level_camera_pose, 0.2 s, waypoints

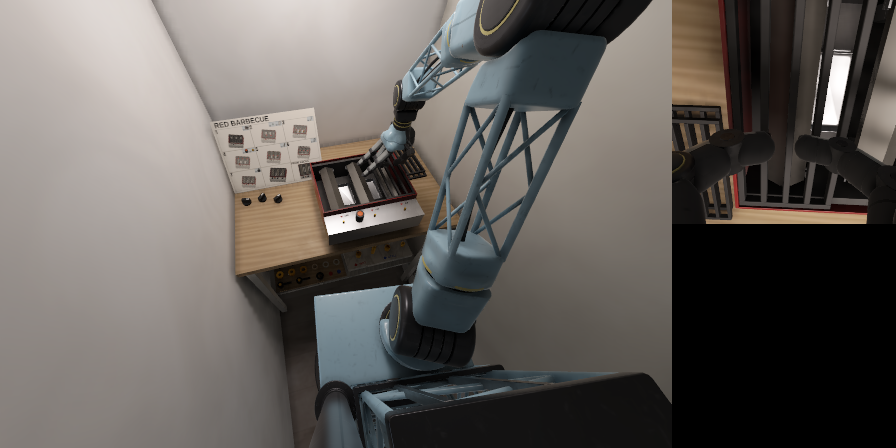R 223 634 688, 1 100 1, -97 1 -25, 16, tips 0 -20 158, 30 122 160, 0 19 160, -30 123 158. Base. Camera 795, 0 84 54, 100 0 0
R556659422501600501403501475016t500500500i500500500m500500500r500500500 B500500500

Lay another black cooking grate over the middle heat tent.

R562656434501600500403501475014t500499501i500504497m500499500r500502498
